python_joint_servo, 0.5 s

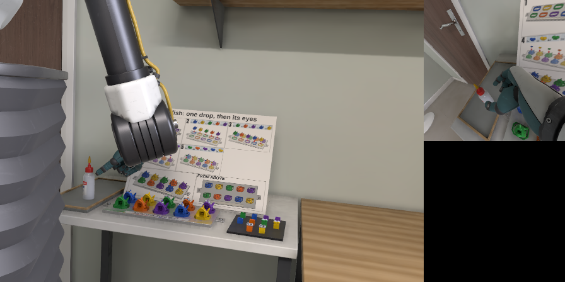R joints -3 19 96 58 -45 20, 470 -203 95, 17 78 -60, 97 -25 -4, 28, tips 15 17 125, 15 77 126, 6 44 74, -10 40 66, -22 39 59. Torso joints 461. Base. Camera -623 -263 336, 97 -21 -13, -21 -98 6
arm.servo_j([-0.048, 0.327, 1.673, 1.016, -0.780, 0.347])
arm.gripper.move(0.028)
arm.move_thumb(0.015, 0.017, 0.125)
arm.move_index(0.015, 0.077, 0.126)
arm.move_middle(0.006, 0.044, 0.074)
arm.move_ring(-0.010, 0.040, 0.066)
arm.move_little(-0.022, 0.039, 0.059)
torso.move(0.461)
base.move(0.000, 0.000, 0.000)

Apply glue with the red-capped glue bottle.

arm.servo_j([-0.052, 0.309, 1.653, 1.090, -0.727, 0.267])
arm.move_little(-0.021, 0.039, 0.059)
